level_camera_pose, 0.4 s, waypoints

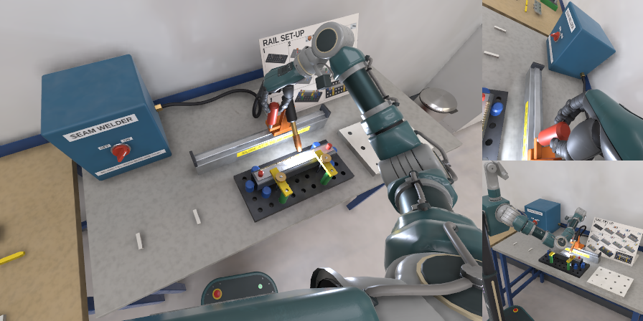R 96 479 464, 1 100 0, -99 1 12, 22, tips 15 28 125, 24 63 126, 6 66 126, -10 43 56, -22 42 51. Base. Head -9 59. Camera 700, 0 86 51, 100 0 0
R524620366501600500401501512022t500500500i500500500m500500500r500500500l500500500 B500500500 E500500

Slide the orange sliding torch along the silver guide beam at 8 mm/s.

R526619367501600500401501512006t502517496i498487496m499484493l501499501
